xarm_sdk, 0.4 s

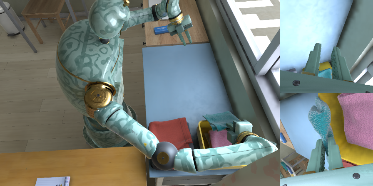R 634 -304 949, -3 68 -73, 2 -73 -69, 8. L 512 140 1012, 46 -28 -85, 88 0 48, 20. Base. Camera 314 -614 1695, -5 55 -83, 100 0 -6
right.set_servo_cartesian([633.6, -304.3, 948.8, -136.7, 0.7, 2.1])
right.set_gripper_position(63)
left.set_servo_cartesian([512.0, 139.6, 1011.6, 150.6, 14.1, 82.1])
left.set_gripper_position(153)
base.move(0.0, 0.0, 0.0)

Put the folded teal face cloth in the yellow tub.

right.set_servo_cartesian([634.3, -324.8, 945.9, -139.9, 0.4, 2.1])
right.set_gripper_position(18)
left.set_servo_cartesian([511.9, 139.8, 1011.7, 150.6, 14.1, 82.1])
base.move(0.1, -0.1, 0.0)
